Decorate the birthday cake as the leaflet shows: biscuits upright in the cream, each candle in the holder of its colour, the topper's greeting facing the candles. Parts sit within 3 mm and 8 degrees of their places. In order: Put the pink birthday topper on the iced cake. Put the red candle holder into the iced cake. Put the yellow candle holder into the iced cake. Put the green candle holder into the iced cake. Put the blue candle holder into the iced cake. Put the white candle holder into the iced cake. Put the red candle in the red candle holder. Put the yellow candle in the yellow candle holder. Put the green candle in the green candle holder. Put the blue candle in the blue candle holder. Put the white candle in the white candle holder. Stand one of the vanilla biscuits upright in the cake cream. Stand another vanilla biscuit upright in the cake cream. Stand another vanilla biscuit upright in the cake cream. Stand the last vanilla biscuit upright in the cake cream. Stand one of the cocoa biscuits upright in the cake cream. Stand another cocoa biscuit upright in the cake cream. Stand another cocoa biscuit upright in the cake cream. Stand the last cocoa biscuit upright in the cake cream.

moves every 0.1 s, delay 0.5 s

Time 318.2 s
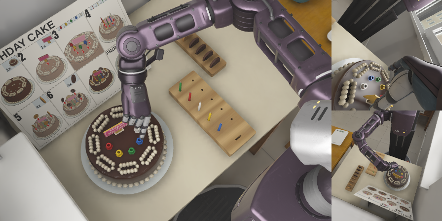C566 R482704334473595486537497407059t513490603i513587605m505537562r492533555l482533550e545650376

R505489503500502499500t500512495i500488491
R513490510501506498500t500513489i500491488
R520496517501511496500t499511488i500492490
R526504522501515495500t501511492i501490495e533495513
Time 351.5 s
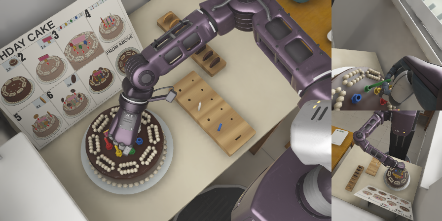C566 R478708319483598493476489404000t515530590i516545591m506537554r491535549l482535544e544649376

hold
hold
hold
R499502499
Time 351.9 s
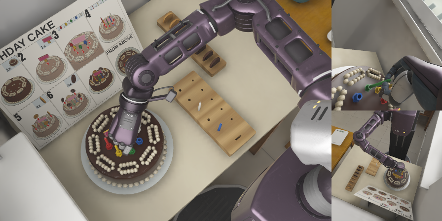C566 R478709320483598493476489404000t515530590i516545591m506537554r491535549l482535544e544650376

R499504499
R500505499
R500504499
hold
hold
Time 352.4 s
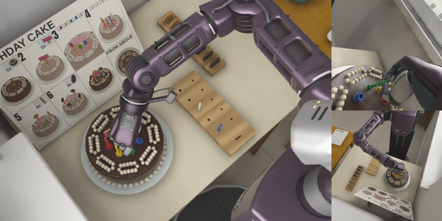C566 R478710319483598493476489404000t515530590i516545591m506537554r491535549l482535544e544650376

hold
Rt500502499i500498499
Rt501500500i500499500
Rt500498500i500502500
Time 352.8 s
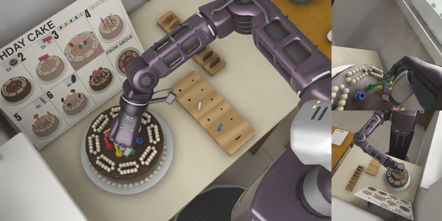C566 R478712320483598493476489404000t515530590i516545591m506537554r491535549l482535544e544652375

Rt500496500i500504500
Rt500496500i500504500
Ri500504500m500500501r500500501l500500501
Rt500499500i499503500m500499504
